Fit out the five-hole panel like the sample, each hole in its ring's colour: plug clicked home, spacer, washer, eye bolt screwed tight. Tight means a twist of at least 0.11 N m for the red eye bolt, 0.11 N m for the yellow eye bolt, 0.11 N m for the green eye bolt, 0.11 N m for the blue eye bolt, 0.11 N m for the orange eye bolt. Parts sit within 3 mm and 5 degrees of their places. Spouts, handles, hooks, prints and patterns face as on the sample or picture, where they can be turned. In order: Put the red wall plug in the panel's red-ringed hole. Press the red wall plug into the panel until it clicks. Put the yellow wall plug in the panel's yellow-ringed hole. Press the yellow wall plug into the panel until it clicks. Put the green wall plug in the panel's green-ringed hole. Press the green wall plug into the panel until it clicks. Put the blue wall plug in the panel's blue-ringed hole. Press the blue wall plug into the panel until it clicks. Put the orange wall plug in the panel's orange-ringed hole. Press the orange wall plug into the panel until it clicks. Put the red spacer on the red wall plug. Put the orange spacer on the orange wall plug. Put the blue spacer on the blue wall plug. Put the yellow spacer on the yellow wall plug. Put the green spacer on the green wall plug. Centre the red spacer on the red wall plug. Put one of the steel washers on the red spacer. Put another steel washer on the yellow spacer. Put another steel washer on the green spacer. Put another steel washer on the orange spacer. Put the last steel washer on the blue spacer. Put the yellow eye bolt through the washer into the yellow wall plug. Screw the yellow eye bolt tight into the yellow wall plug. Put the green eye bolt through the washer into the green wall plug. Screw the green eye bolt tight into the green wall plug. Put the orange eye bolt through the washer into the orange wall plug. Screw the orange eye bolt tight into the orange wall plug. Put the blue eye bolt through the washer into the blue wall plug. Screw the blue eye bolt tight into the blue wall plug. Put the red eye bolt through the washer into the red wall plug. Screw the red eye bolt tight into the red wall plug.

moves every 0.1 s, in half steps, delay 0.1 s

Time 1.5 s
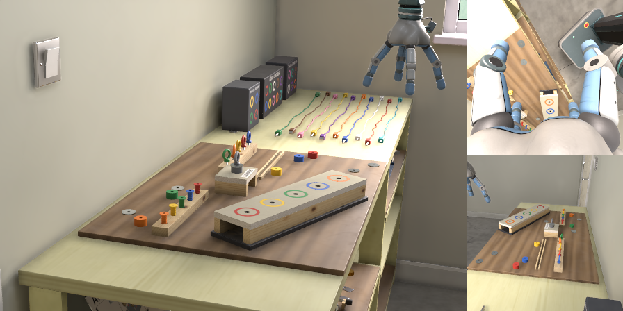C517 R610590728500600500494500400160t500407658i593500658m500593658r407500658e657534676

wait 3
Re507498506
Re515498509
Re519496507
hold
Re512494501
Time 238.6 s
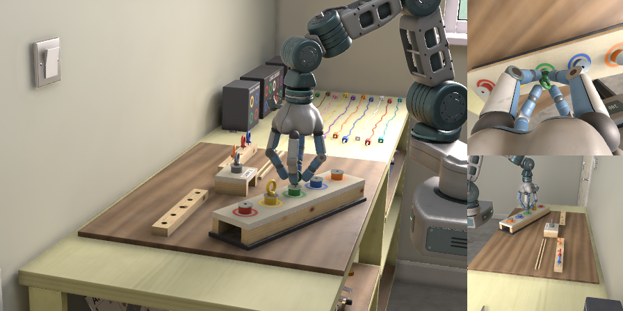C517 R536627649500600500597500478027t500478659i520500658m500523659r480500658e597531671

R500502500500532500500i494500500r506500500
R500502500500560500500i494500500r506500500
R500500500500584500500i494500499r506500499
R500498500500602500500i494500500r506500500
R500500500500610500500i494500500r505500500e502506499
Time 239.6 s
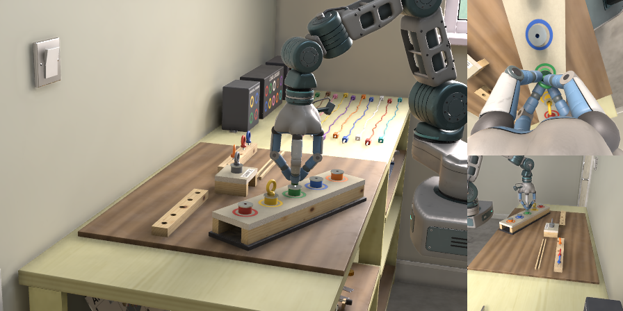C517 R536628649500600500470500404021t500481656i509500656m500520657r490500657e597531671

R498498501500612500500m500490495
R498498501500612500500i491500495r510500495e502506499
R500498500500612500500
R500498500500612500500
R498498501500610500500
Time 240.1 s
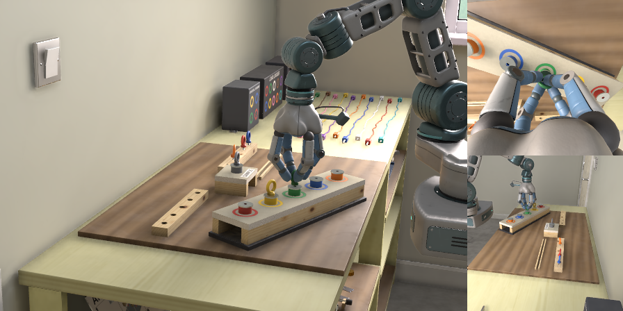C517 R536628649500600500403500477020t500481656i509500656m500520656r490500657e597532671

R498498501500610500500
R498498501498612501500
R499498503498612501500
R501498502500612500500e504506500
R500498500500612500500
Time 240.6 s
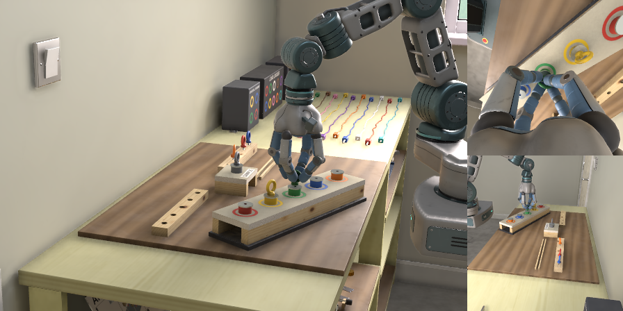C517 R536628648500600500431500572020t500481656i509500656m500520656r490500657e597532671

R501498502500612500500
R499498503500612500500
R501498502500612500500
R501498502501612502500
R501498502500612500500
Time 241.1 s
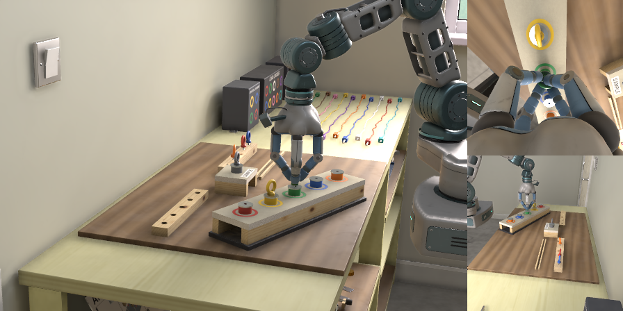C517 R536628649500600500527500596020t500481656i509500656m500520656r490500657e598532671

R501498502500610500500e506508499
R501498502500594500500
R500498500501574502500
R500498500500542500500
hold
